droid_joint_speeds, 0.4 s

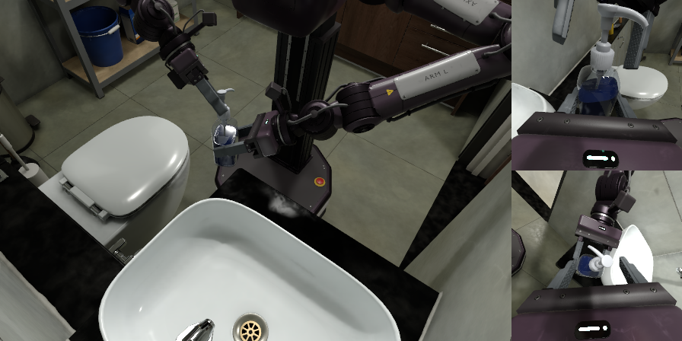R joints 99 37 -102 117 -28 9 -150, 419 102 221, 3 79 -61, 56 49 66, 84. L joints 64 85 -96 130 -5 5 -136, 439 125 143, 49 -76 -42, -87 -39 -30, 60. Torso joints 706. Camera 808 470 729, -48 -34 -81, -60 80 2

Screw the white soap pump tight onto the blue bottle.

[0.37, -0.29, -0.07, 0.02, -0.34, -0.14, -0.13, 0.24, -0.08, 0.03, -0.05, 0.11, 0.23, -0.27, -0.15, 0.55, -0.001]
